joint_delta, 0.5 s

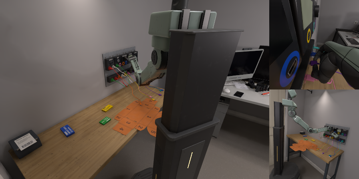R joints 8 48 61 -18 -66 71, 903 -156 180, 47 22 -86, 39 -92 -2, 4, tips 16 40 128, 24 72 133, 8 54 75, -14 52 67. Torso joints 647. Base. Camera -448 383 689, 82 -35 -45, -39 -92 0

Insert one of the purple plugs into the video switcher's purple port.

R492503474490531535496t510530482i507468476m500500499r500500500 B500500500
